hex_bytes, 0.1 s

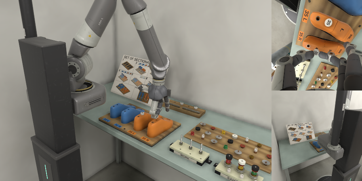R 114 589 1090, 0 100 0, 39 0 92, 13, tips 0 -20 158, 30 95 176, 0 16 160, -30 97 176. Base. Camera 709, 0 38 92, 100 -1 0

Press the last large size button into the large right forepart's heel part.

80380F80380080176EFFF800800800800800800800800800800800800800800800
